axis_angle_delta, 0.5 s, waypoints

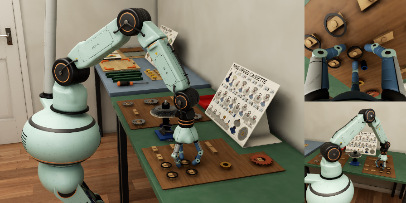R 292 -430 18, 0 1 -100, 94 34 0, 54, tips 0 -35 146, 30 17 146, -30 18 146. Base. Camera -362 -1550 718, 40 86 -33, 91 -42 -1

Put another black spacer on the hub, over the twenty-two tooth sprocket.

position: 0.0 0.0 -0.1; rotation: -0.42 -0.31 -0.85 0.2; gripper: 4.5; thumb: 0.0 0.5 0.0; index: -0.4 -0.2 0.0; middle: 0.3 -0.2 0.0
base: 0.0 0.0 0.0
